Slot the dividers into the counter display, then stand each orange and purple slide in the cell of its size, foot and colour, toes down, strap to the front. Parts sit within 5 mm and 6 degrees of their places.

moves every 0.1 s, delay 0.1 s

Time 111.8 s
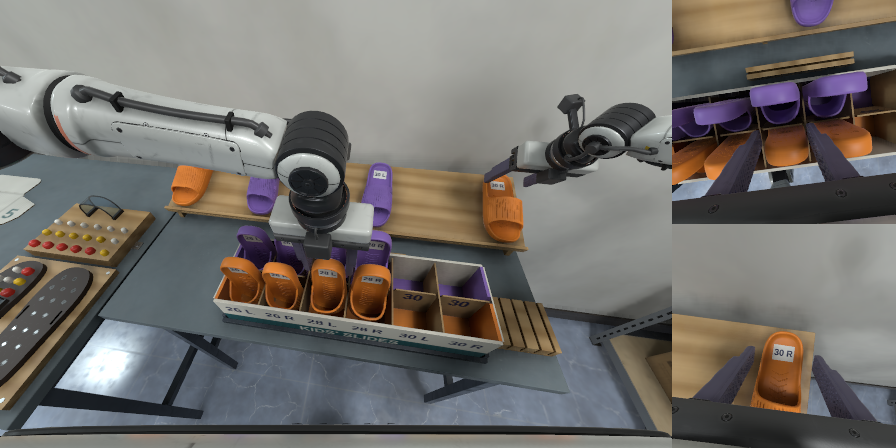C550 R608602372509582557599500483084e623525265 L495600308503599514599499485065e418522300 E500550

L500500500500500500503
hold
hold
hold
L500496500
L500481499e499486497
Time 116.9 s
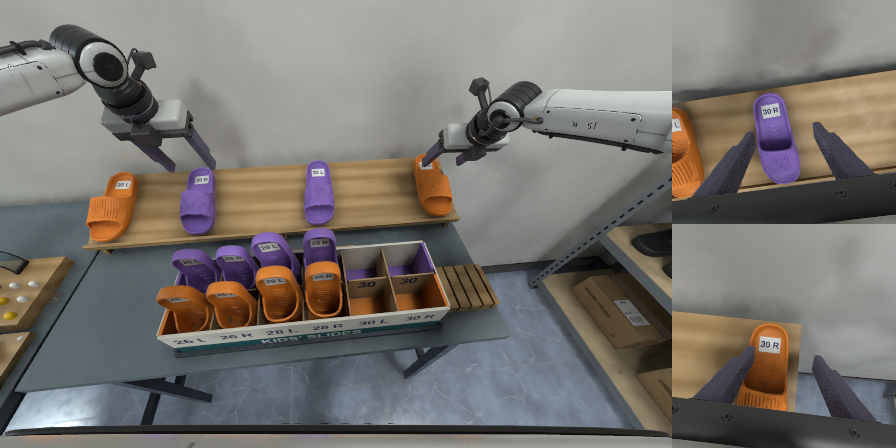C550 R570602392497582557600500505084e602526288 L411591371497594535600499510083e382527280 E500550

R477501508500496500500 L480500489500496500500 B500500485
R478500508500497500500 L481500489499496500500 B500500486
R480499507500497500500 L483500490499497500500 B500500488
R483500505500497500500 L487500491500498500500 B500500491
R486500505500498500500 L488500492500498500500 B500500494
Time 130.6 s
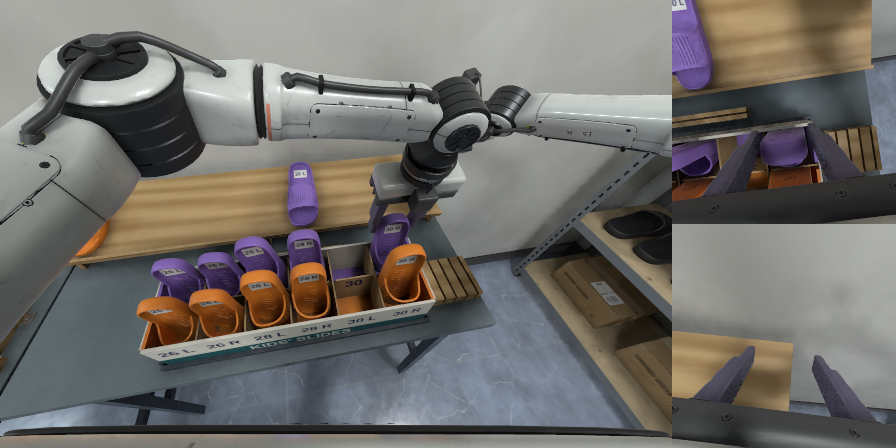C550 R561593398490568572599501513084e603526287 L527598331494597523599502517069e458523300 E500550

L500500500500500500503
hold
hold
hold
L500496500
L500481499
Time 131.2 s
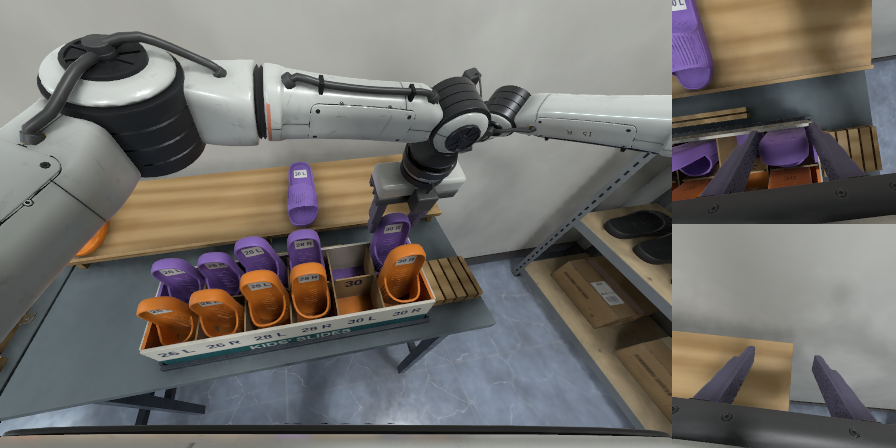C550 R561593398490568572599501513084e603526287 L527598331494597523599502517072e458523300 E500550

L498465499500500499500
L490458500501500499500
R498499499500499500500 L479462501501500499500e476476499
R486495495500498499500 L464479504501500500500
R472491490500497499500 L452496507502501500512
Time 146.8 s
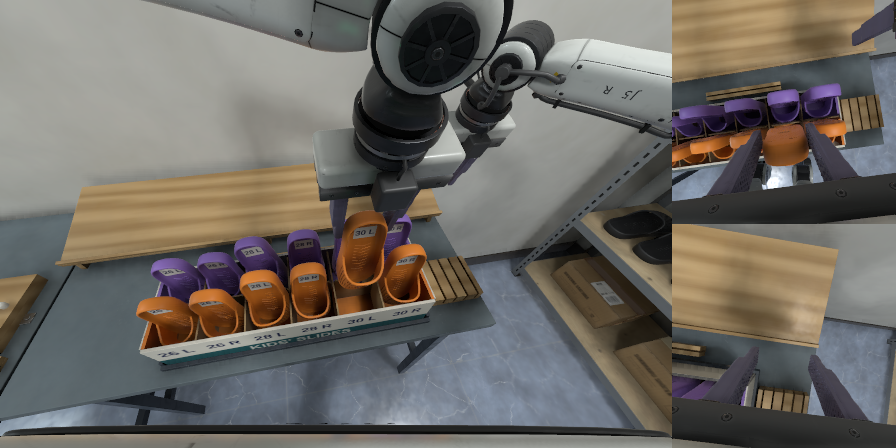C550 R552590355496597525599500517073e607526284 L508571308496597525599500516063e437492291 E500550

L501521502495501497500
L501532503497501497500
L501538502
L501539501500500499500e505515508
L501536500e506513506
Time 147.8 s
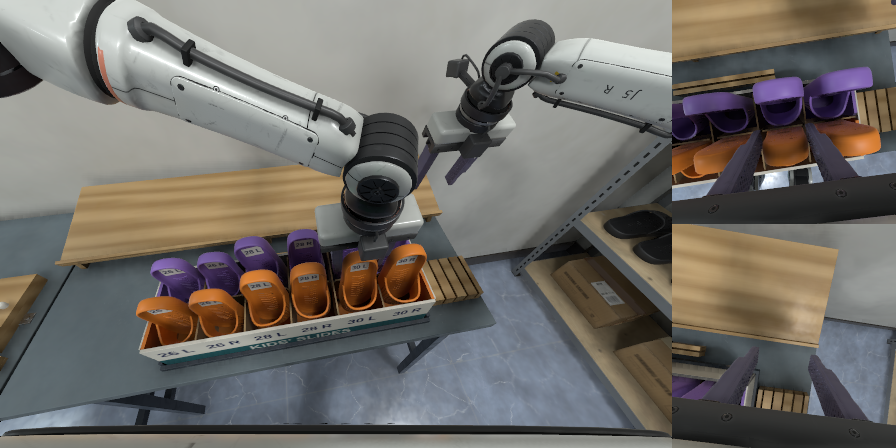C550 R552589355496597525599500517073e607526284 L508598309500598521599497515064e438505298 E500550

L500500500500500500503
hold
hold
hold
L500497500
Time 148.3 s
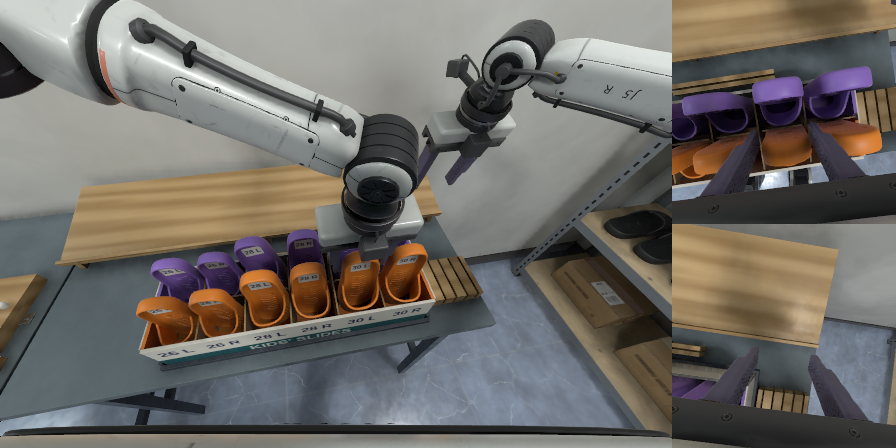C550 R552589355496597525599500517073e607526284 L508598310500598521599497515072e438505298 E500550

L500482499500499501500
L499466498500499502500
L494457498499500502500
L487455500498500502500e485479489
L476458503497499501500
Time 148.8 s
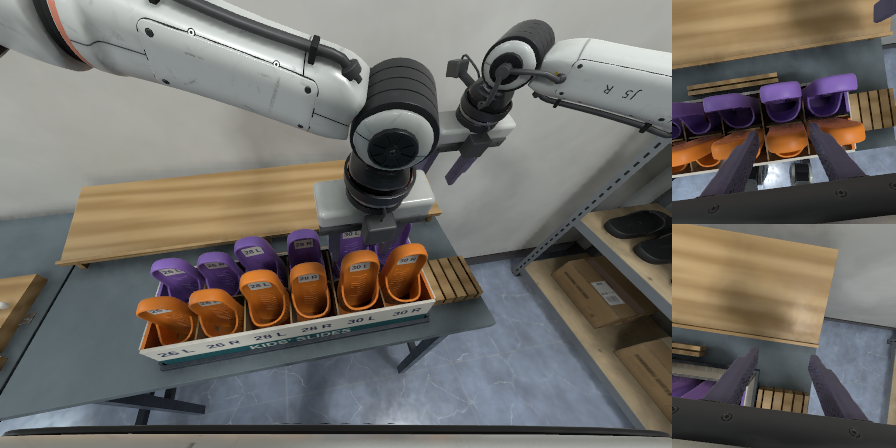C550 R551589355496597525599500517073e607526284 L507585309498598520599499516072e436500296 E500550

L467463504496499500460
L462466505495500500460
L461467505495500500460
L462467505495500500460
L462467505496500500460e469495485
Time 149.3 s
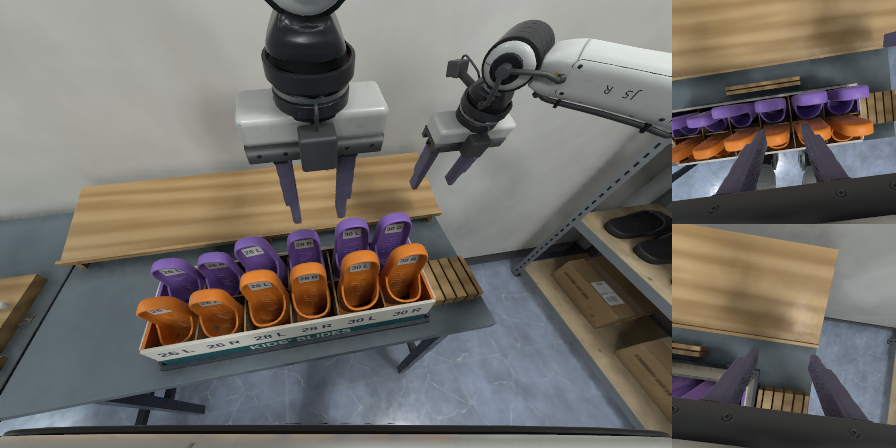C550 R552590355496597525599500517073e607526284 L490564311498599513599500517041e417494289 E500550

L462467505496500500500e472495484
L462466505495500499500e475497485
L462467505495500500500
L463469505496500500500
L467479504496500500500
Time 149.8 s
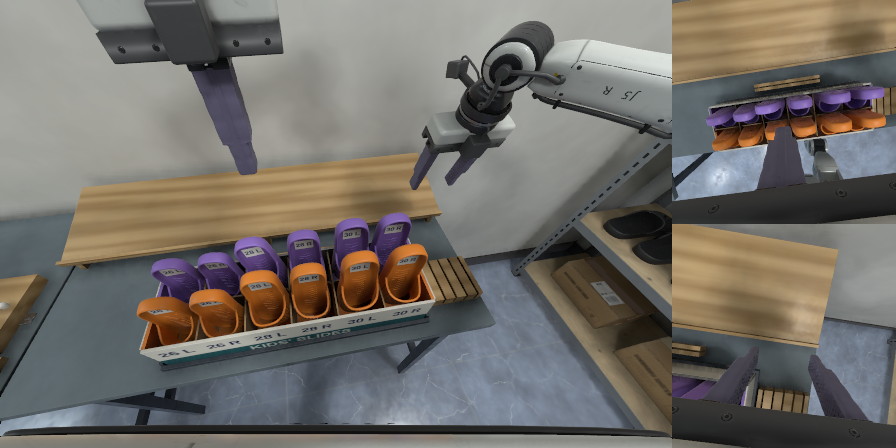C550 R552590355496597525599500517073e607526284 L468546314500600504599499516000e401493281 E500550

L473491504497500500500
L485506502
L496515501
L500512500
hold
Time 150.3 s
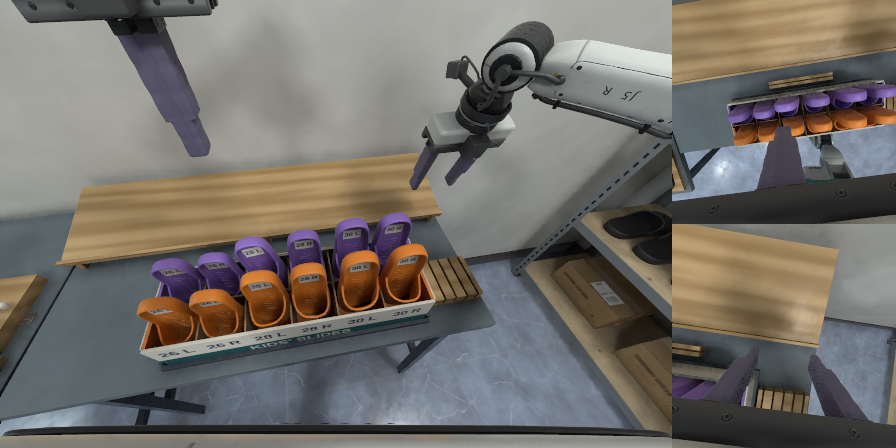C550 R552590355496597525599500517073e607526284 L457543315501600500599499516000e394496279 E500550

hold
hold
L501516500
L501533500e495510502
L499543501e493514503
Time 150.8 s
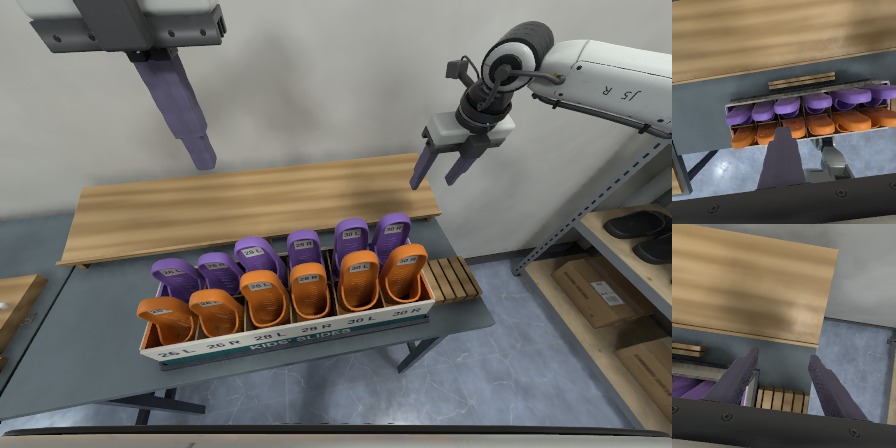C550 R551590355496597525599500517073e607526284 L457549315500600500599500516000e394497279 E500550

L499547501e493517504
L500549500
L500549500500500500500
L500547500
L500543500
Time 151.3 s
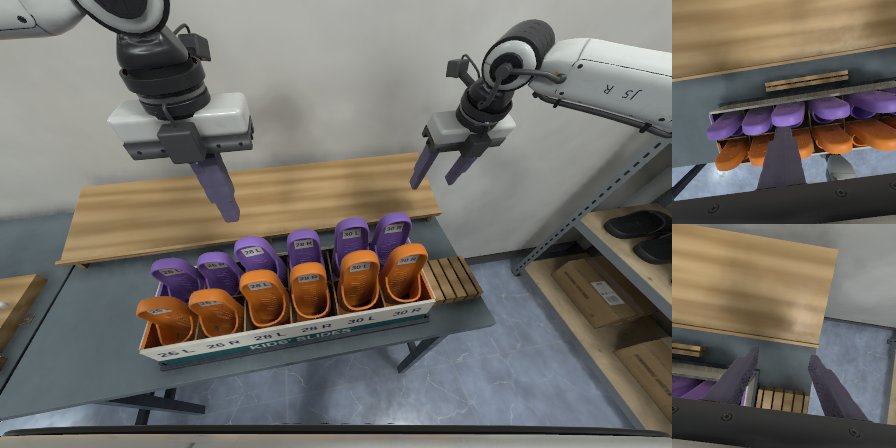C550 R552589355496597525599500517073e607526284 L457575316500600500599500516000e390507282 E500550

L500533500
L500522500e501506503
L500513500
L501507500
L502503501
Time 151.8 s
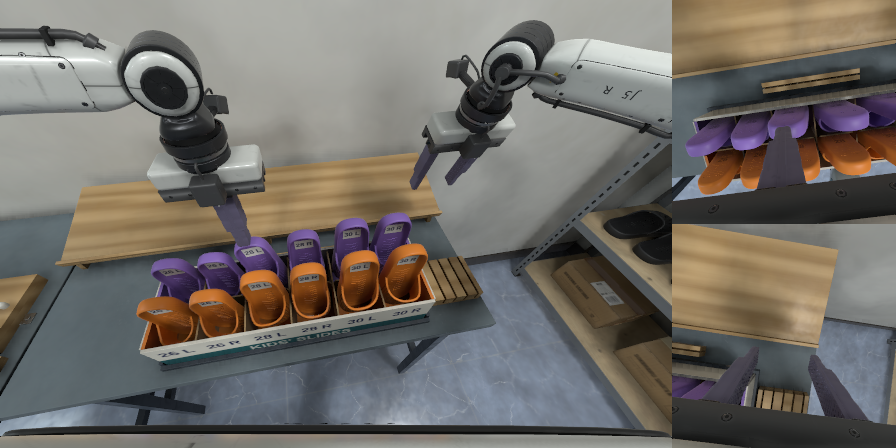C550 R552590355496597525599500517073e607526284 L457589316500600500599500516000e390513284 E500550

L504503501
L505502502
L505501502
L505501502
L504500501
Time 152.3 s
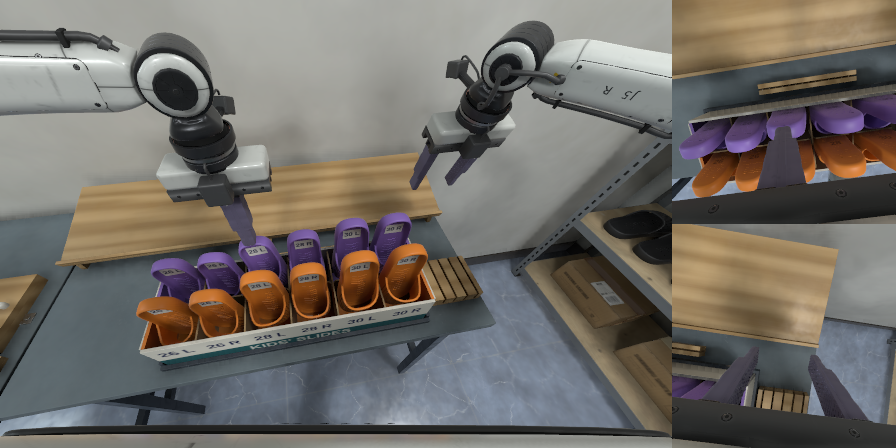C550 R552590355496597525599500517073e607526284 L459590316500600500599500516000e391513285 E500550

L504500501
L503500501
L503500501
L502500501
L502500501
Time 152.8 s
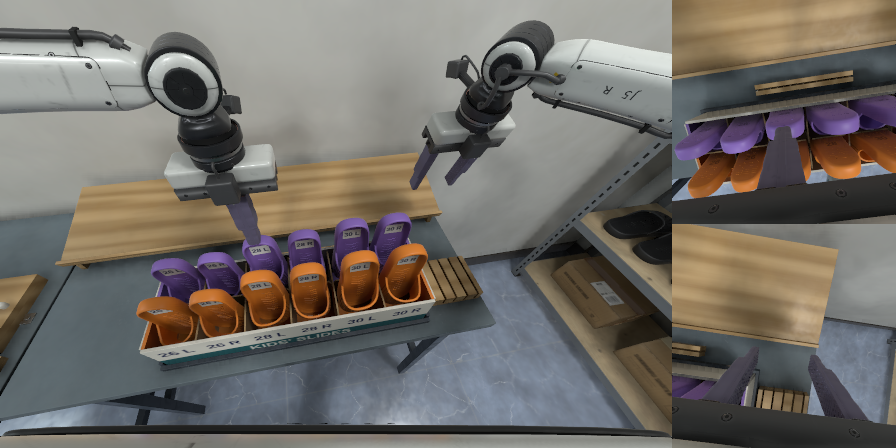C550 R552590355496597525599500517073e607526284 L461590317500600500599500516000e393513287 E500550

L503500501
hold
hold
hold
L500495500
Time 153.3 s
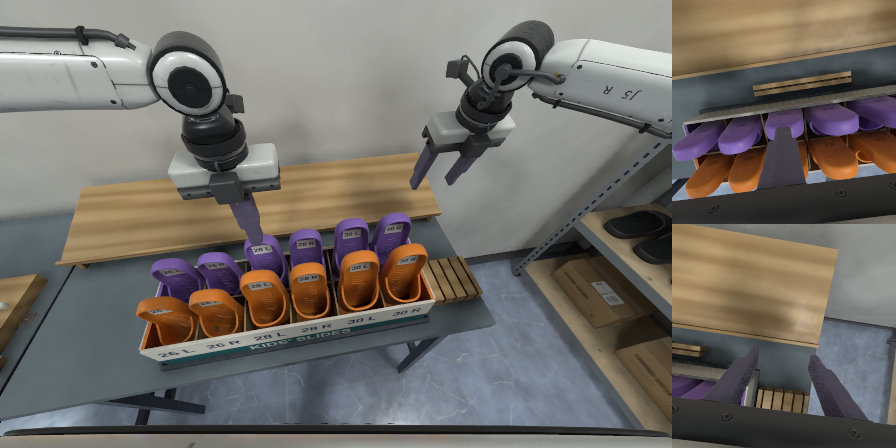C550 R552590355496597525599500517073e607526284 L462589317500600500599500516000e394513287 E500550

L499488500
L500480500
L500477500
L500485500
L500495500
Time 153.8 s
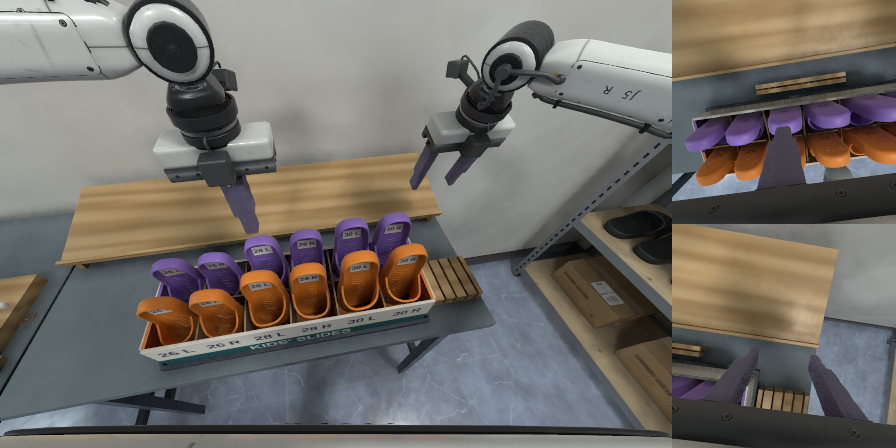C550 R552590355496597525599500517073e607526284 L462581317500600500599500516000e394510286 E500550

hold
hold
L485502491500500500540
L469503481500500500540e471503477
L459504475500500500540e464505468
L457504473500500500540e463510464
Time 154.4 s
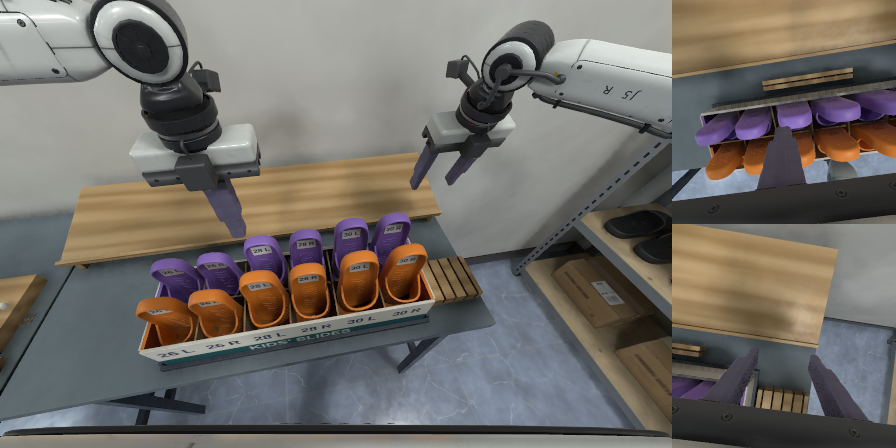C550 R552590355496597525599500517073e607526284 L455581313500600500599500516006e387511281 E500550

L457506473499500500540e464513460
L460510475499500501523e469517462
L472519484e481516475
L486528494
L495526502
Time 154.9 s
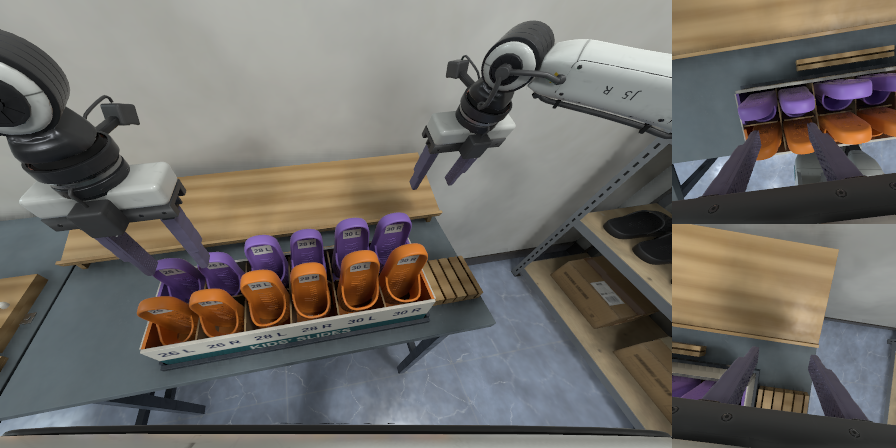C550 R552590355496597525599500517073e607526284 L435587301500600500599500516069e370518262 E500550

L498518505
L499508506
L499502506
L499500506
L499500505
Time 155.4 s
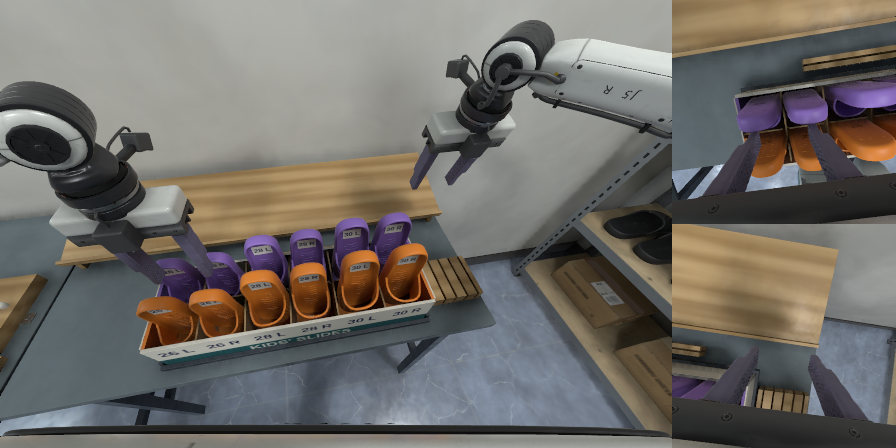C550 R552590355496597525599500517073e607526284 L433595303500600500599500516069e370521263 E500550

L499500504
L500500504
L500500504
L499500504
L499500504
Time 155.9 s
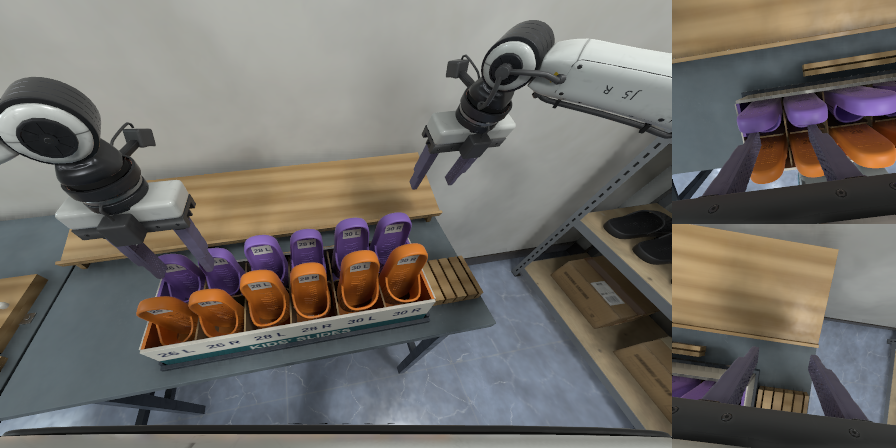C550 R552590355496597525599500517073e607526284 L432595305500600500599500516069e370521264 E500550

L499500504
hold
L500500501
hold
hold
L500500499
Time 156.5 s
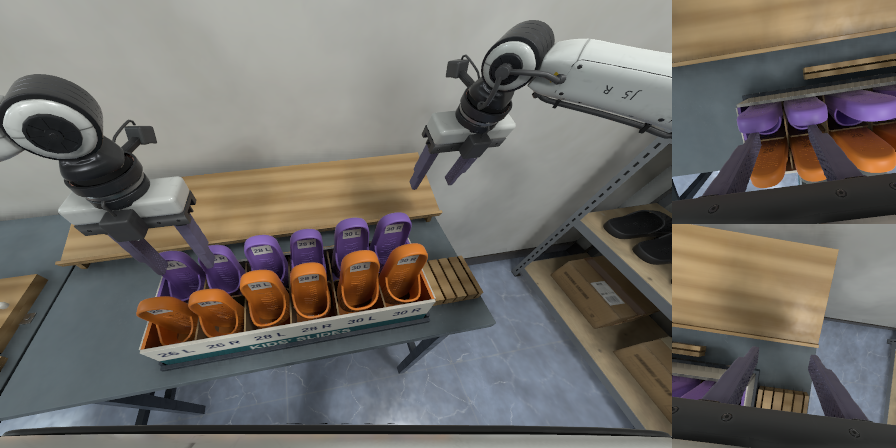C550 R552590355496597525599500517073e607526284 L432595307500600500599500516069e371521264 E500550

hold
L500500499
L501500498
hold
L500498498
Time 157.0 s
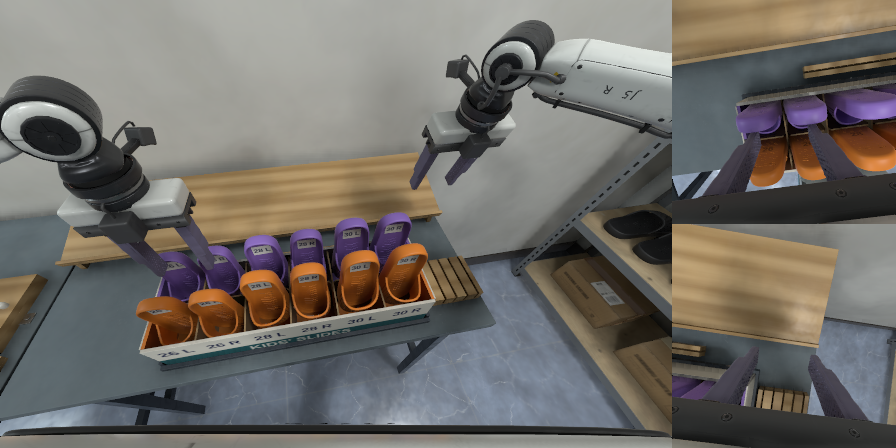C550 R552590355496597525599500517073e607526284 L432595306500600500599501516069e371521264 E500550

L501488494
L502479488
L505481471498500499500
L508488455496500499500
L508497451495500499500e494499486
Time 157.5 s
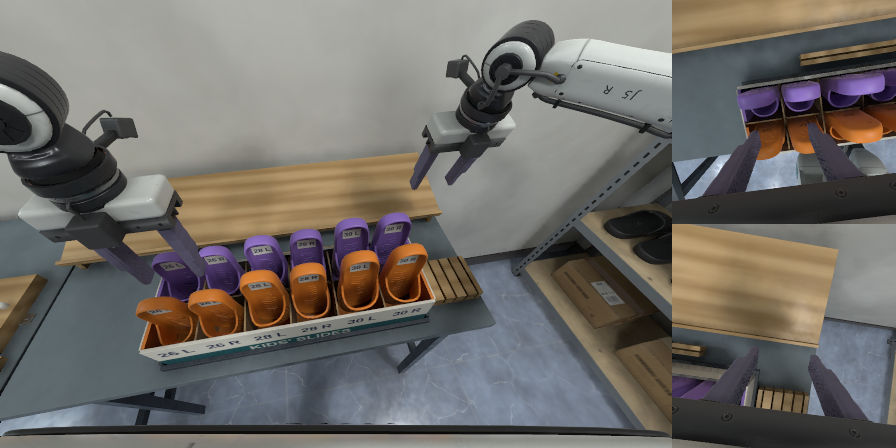C550 R552590355496597525599500517073e607526284 L434588296501600498599500516069e369520260 E500550

L507506457495500499500
L505516475
L501523494
L499517505
L499507508
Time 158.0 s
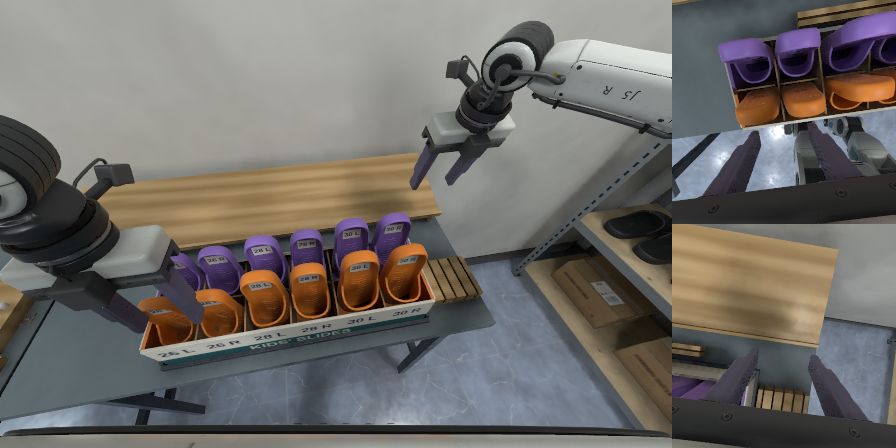C550 R552590355496597525599500517073e607526284 L436594282501600493599500516069e367522256 E500550

L499501508
L499500506
L499500505
L500500505
L500499504
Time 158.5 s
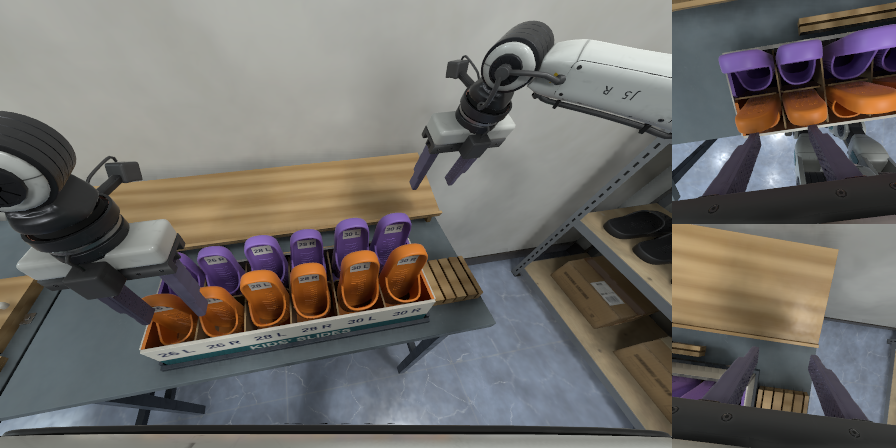C550 R552590355496597525599500517073e607526284 L436595286501600493599500516069e367523258 E500550

L499499504
L499500504
L499500504
L499500503
L500500501
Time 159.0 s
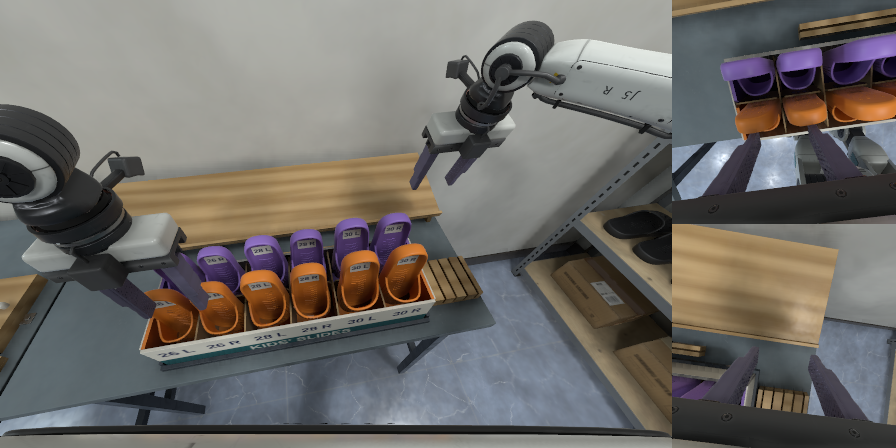C550 R552590355496597525599500517073e607526284 L435595288501600493599500516069e367523258 E500550

hold
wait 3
L501500500
L502500500
L502500500
hold
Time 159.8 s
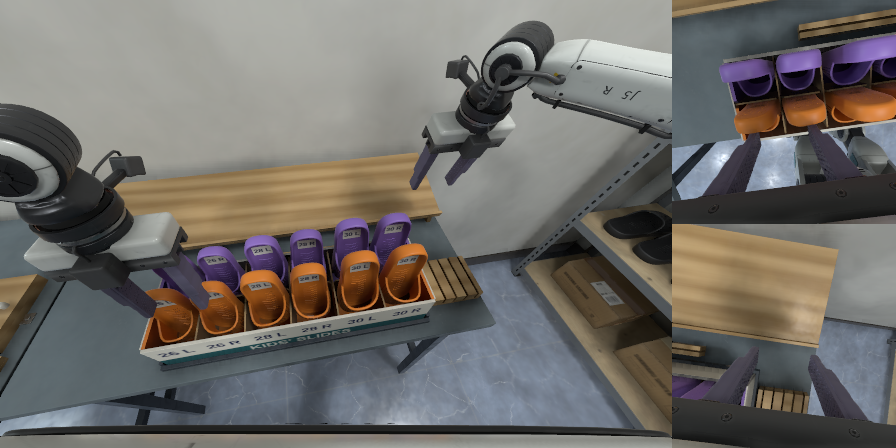C550 R552590355496597525599500517073e607526284 L436595288501600493599500516069e368522259 E500550

L501500499
L501500498
hold
L500500499
L500499498
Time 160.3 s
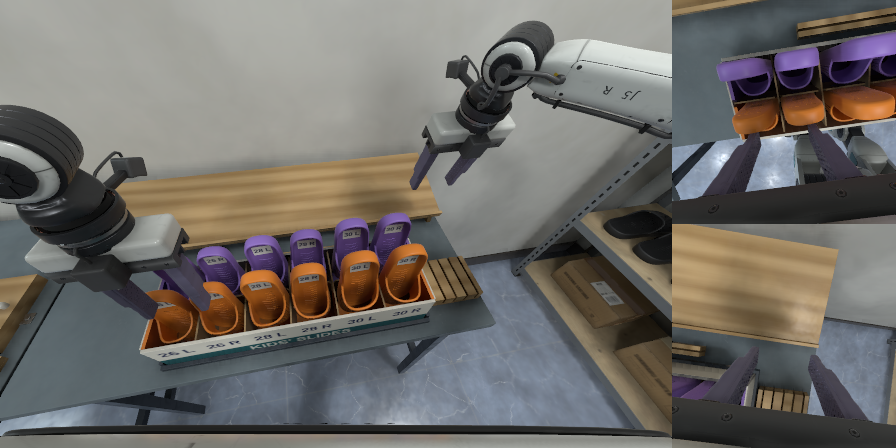C550 R552590355496597525599500517073e607526284 L436595288501600493599500516069e368522259 E500550

L500492495
L499482493
L490474496501499500500
L478470501502500501500
L465477504503500501500
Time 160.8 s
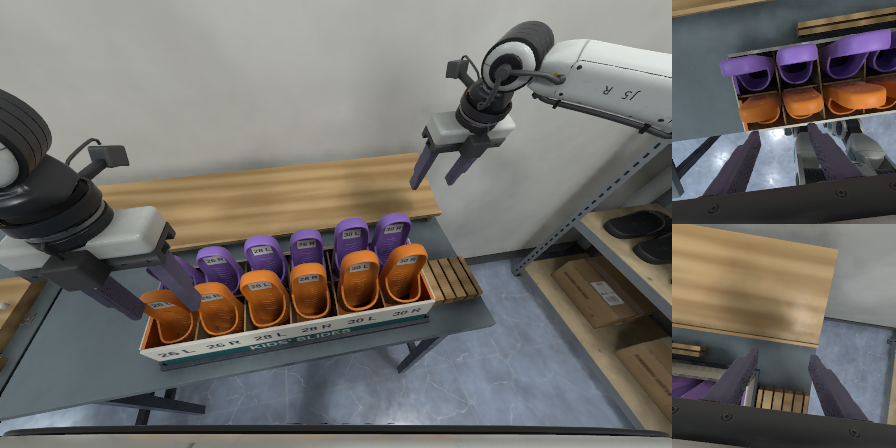C550 R551590355496597525599500517073e607526284 L434588285501600494599500517069e366521255 E500550

L455488506504500501500
L451493507504500501500
L451493507504500502500
L453492507504500502500
L456493506504500502500
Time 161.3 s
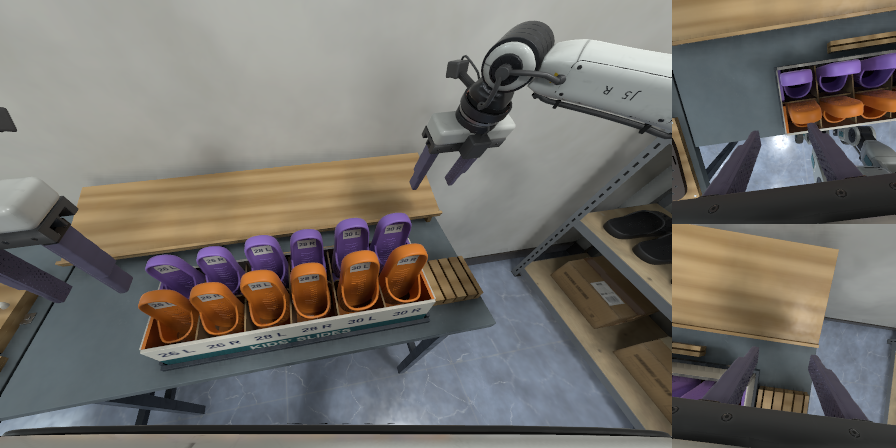C550 R552590355496597525599500517073e607526284 L411580289501600502599499517069e360530235 E500550

L465495505503500502500
L476497504502500501500
L488498502
hold
hold
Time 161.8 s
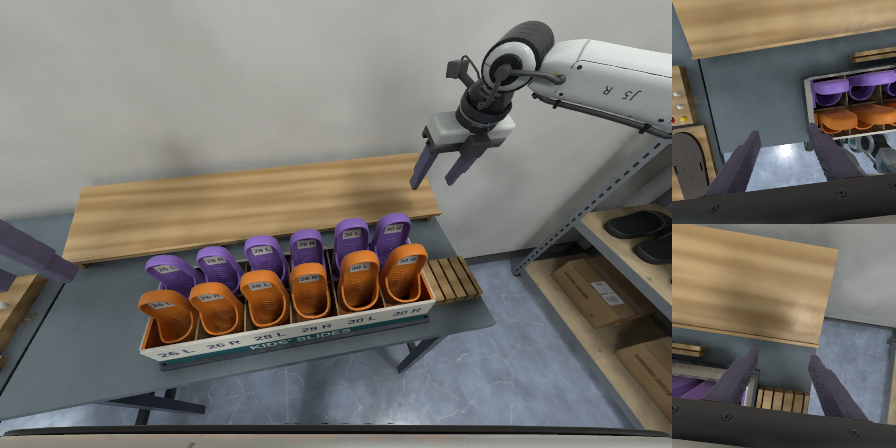C550 R552590355496597525599500517073e607526284 L395577291500600506599499516069e359535226 E500550

hold
hold
L514503511499500500460
L529505522498500500460
L538506529497500500460e506474545
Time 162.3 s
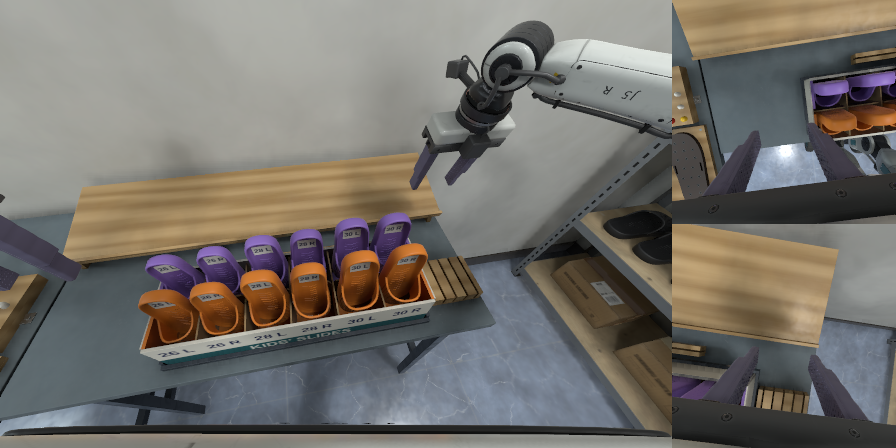C550 R552590355496597525599500517073e607526285 L397577293499600506599500516069e360534229 E500550

L540508530497500499460
L536515526498500499460
L529524521498500499471
L516527512
L505524504
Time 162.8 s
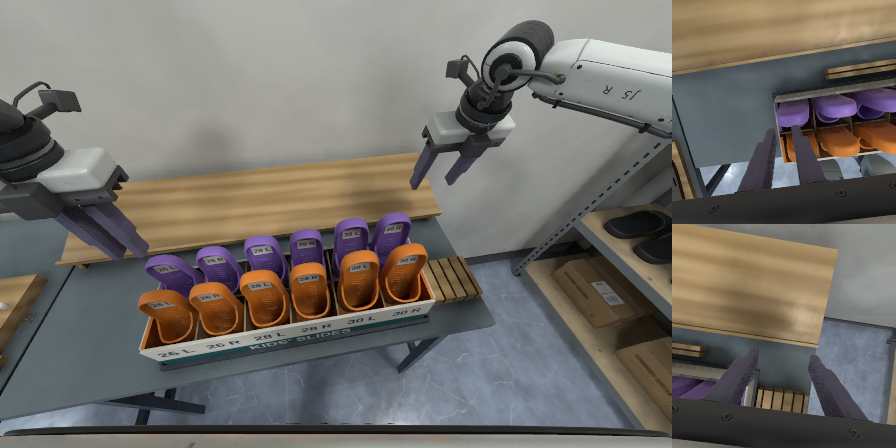C550 R552590355496597525599500517073e607526284 L417585307499600500599501516013e365522253 E500550

L500517500
L500509500
L502504502
L504502502
L504502502
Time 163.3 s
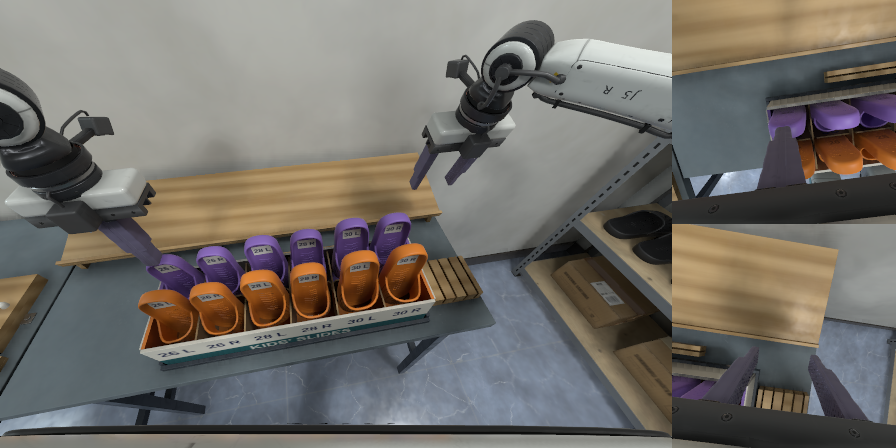C550 R551590355496597525599500517073e607526284 L418593308500600500599500516000e365524255 E500550

L505501502
L505500502
L504500502
L502500502
L502501501
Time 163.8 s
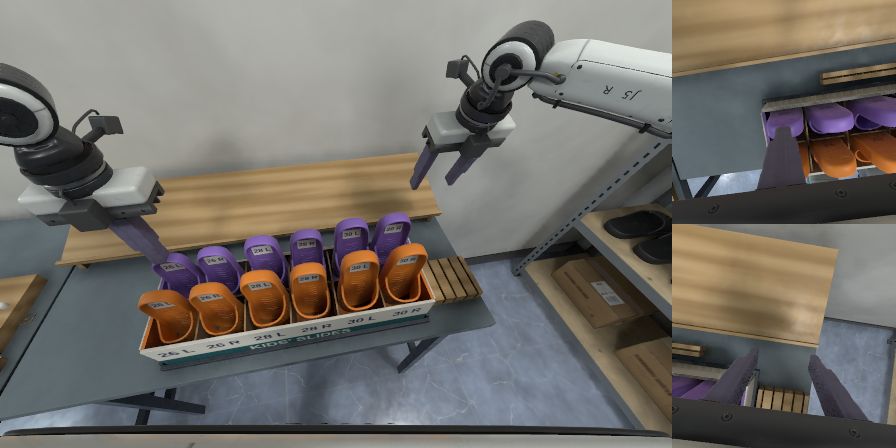C550 R552590355496597525599500517073e607526284 L421593309500600500599500516000e367523257 E500550

L503500501
L503500501
hold
hold
hold
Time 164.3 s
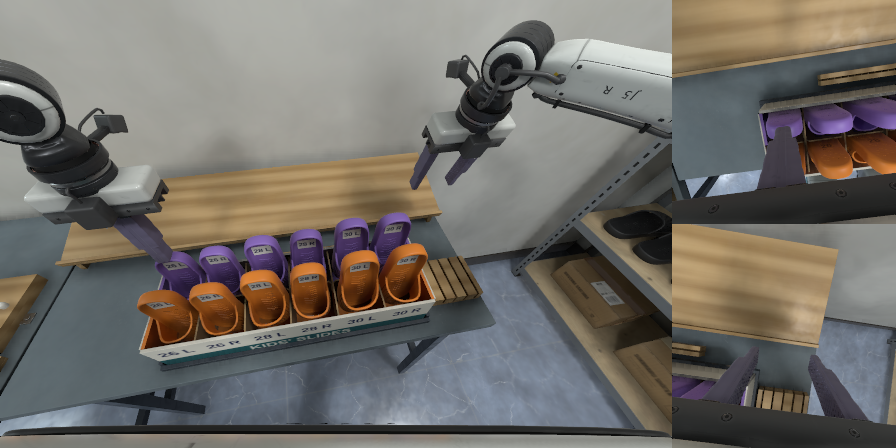C550 R552590355496597525599500517073e607526284 L422593310500600500599500516000e367523258 E500550

L500499500
L500497498
L501491490
L502487480
L504490466
L505498458
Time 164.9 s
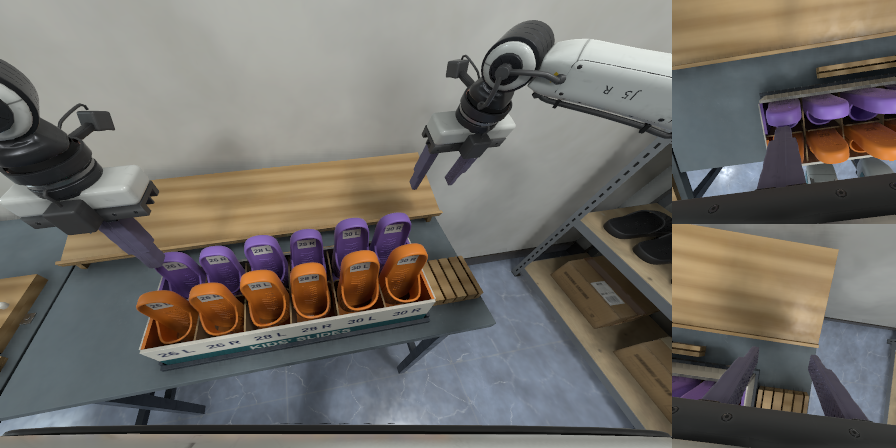C550 R552590355496597525599500517073e607526284 L423589303500600501599500516000e366523255 E500550

L503506467
L502511481
L501511492
L501508498e500497499
Le501495501
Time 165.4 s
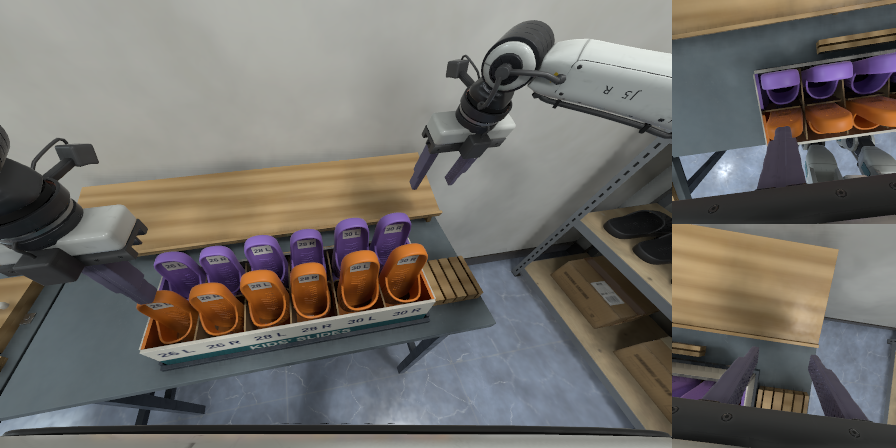C550 R552590355496597525599500517073e607526284 L424592291500600501599500516000e363527247 E500550

hold
L501501501
L502501501
hold
hold
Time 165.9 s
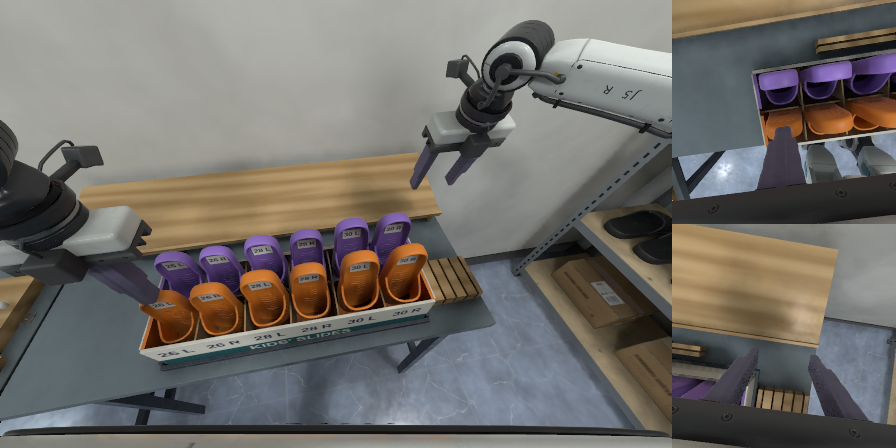C550 R552590355496597525599500517073e607526284 L425593291500600500599500516000e363525248 E500550

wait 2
L500500501
L500499501
L499496501
L499484500
L496473500
L482473500501500501500
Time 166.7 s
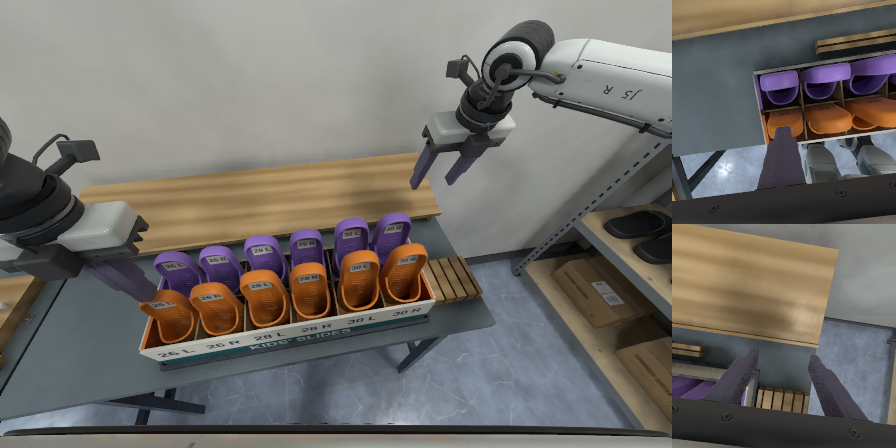C550 R552590355496597525599500517073e607526284 L425589291500600500599500516000e363524248 E500550

L467479499502500501540
L458486498502500500540
L455491499502500500540
L457494499502500501540
L461495499502500502540
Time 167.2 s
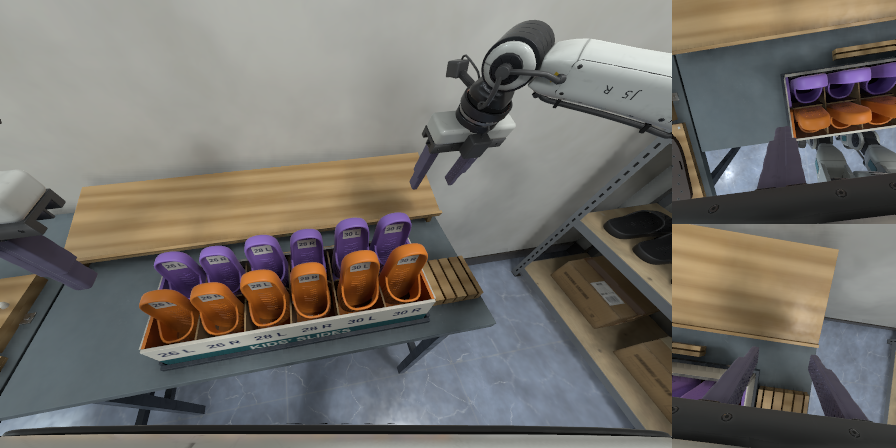C550 R552590355496597525599500517073e607526284 L407579291500600504599499516003e360531233 E500550

L469496499502500502540
L478497500501500501532
L489499500
hold
hold
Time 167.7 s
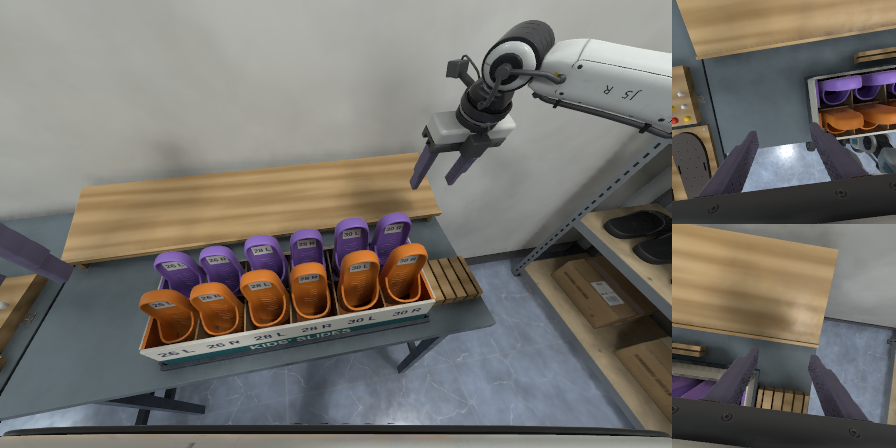C550 R552590355496597525599500517073e607526284 L392577291499600506599500516076e360536225 E500550

L500500500
hold
hold
hold
hold
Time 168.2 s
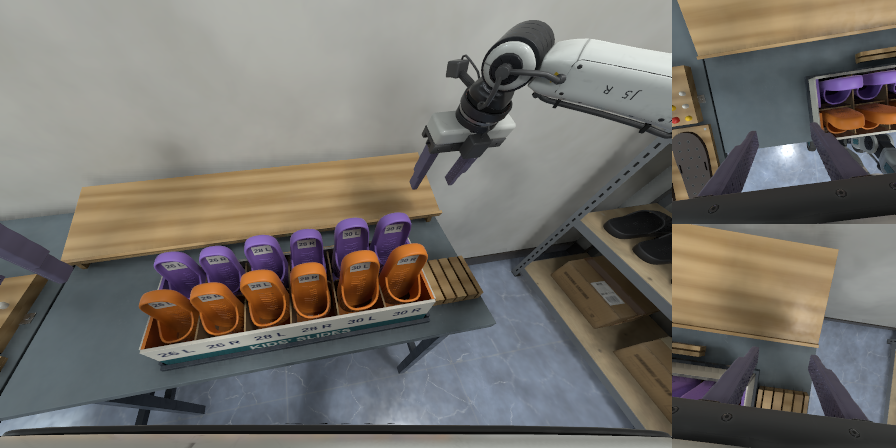C550 R552590355496597525599500517073e607526284 L392577291499600506599500516076e359536225 E500550

hold
hold
hold
hold
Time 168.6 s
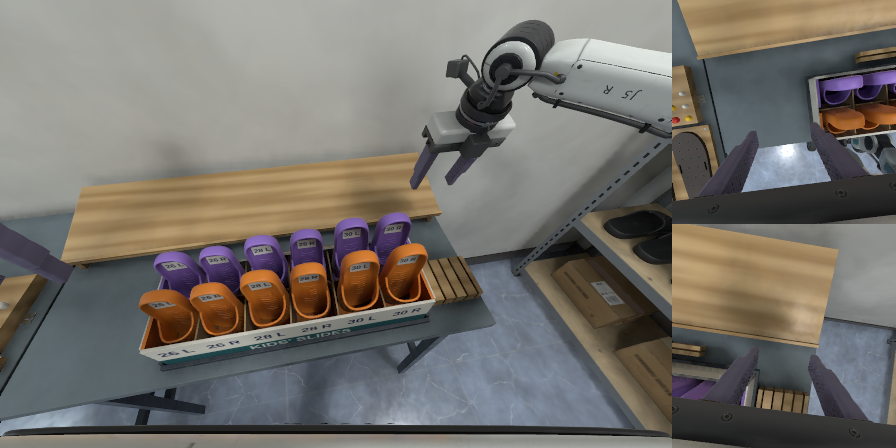C550 R552590355496597525599500517073e607526284 L392577291499600506599500516076e359536225 E500550

hold
hold
hold
hold
hold
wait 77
done
